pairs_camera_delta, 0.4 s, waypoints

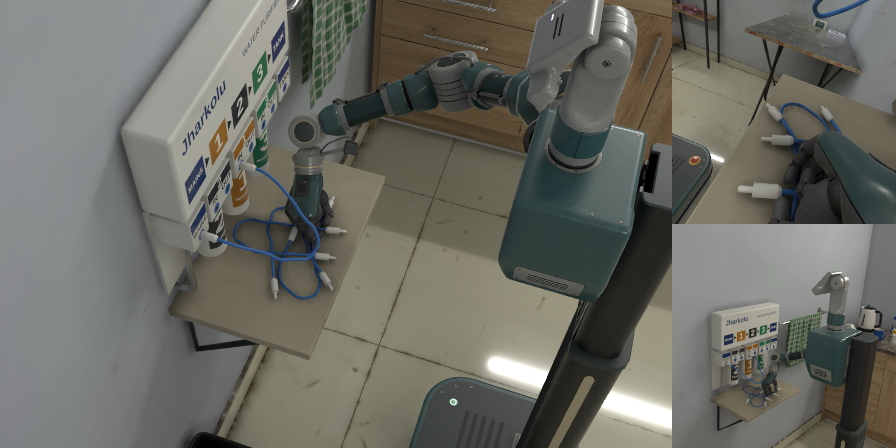R -25 18 1789, 31 68 66, -38 73 -57, 6, tips 18 32 106, 18 63 107, 6 43 74, -10 40 66, -21 39 59. Camera 1436, 1 -60 -80

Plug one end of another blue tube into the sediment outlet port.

position x=-2 y=+2 z=+4 grip=-6 thumb thumb_x=+0 thumb_y=+5 thumb_z=-1 index index_x=+1 index_y=-8 index_z=-1 middle middle_x=+0 middle_y=+0 middle_z=+1 ring ring_x=+0 ring_y=+1 ring_z=+0 little little_x=+0 little_y=+0 little_z=+1
